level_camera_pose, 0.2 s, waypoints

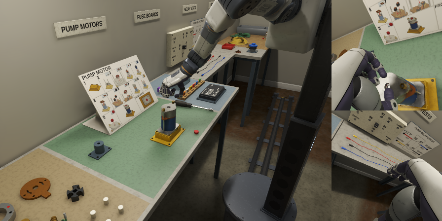R 712 111 1578, 0 100 0, -73 0 69, 96, tips 15 -12 123, 21 106 124, 4 106 125, -13 107 122, -28 104 102. L 28 429 897, 0 100 1, 100 0 -2, 11, tips 18 -28 106, 18 -66 108, 6 -44 74, -10 -40 66, -21 -39 59. Camera 608, 0 48 88, 100 0 0
R678528644500600500427500569096t500500500i500500500m500500500r500500500l500500500 L507607474500600501600500498011t500500500i500500500m500500500r500500500l500500500

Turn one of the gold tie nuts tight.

R678528645500600500427500569096 L508608475500600500598500517012t500499500i500500499m500501499
